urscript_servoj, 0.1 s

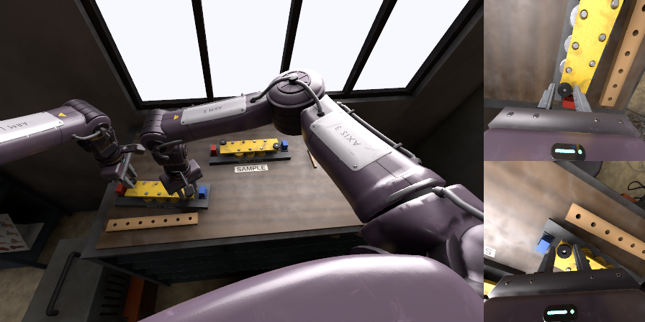R joints 90 1 -108 74 -72 5 146, 485 42 84, 0 0 -100, -30 95 0, 35. L joints 99 24 -128 67 -60 21 -147, 597 223 85, 0 0 -100, -98 22 0, 35. Torso joints 837. Base. Camera 129 -23 661, 58 -20 -79, -32 -95 0
servoj([1.5763, 0.0164, -1.8888, 1.2918, -1.2622, 0.0877, 2.5508]) # right
rq_move(174) # right
servoj([1.7331, 0.4189, -2.2417, 1.1678, -1.0528, 0.3595, -2.5671]) # left
rq_move(173) # left
set_torso([0.837])
set_base([0.000, 0.000, 0.0000])

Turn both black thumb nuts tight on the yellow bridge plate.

servoj([1.6212, 0.0030, -1.9526, 1.3089, -1.2113, 0.1428, 2.1222]) # right
servoj([1.6779, 0.4427, -2.1318, 1.1356, -1.1304, 0.2951, -2.1676]) # left
set_base([0.000, 0.000, 0.0002])
